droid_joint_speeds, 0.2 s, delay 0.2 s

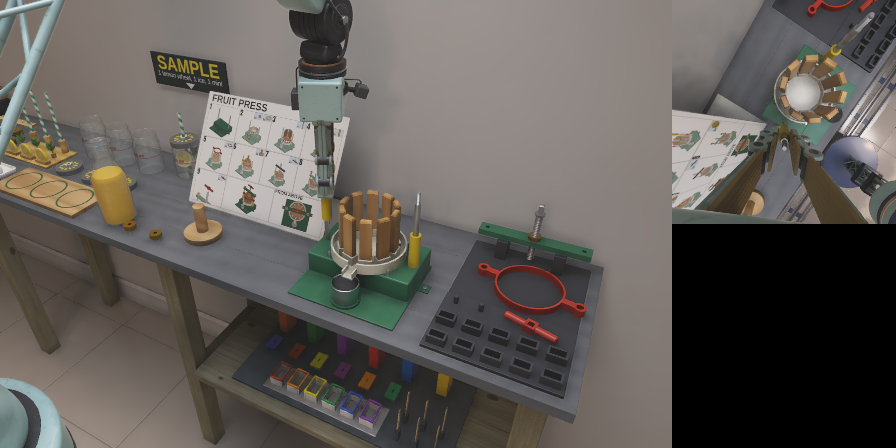R joints 7 35 105 0 41 58, 770 -93 192, 0 1 -100, -91 -41 0, 21. Torso joints 152. Camera -55 -586 737, 72 41 -56, 48 -88 -2

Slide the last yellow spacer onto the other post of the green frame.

[0.00, 0.11, 0.04, 0.00, -0.16, 0.00, 0.90, 0.000]
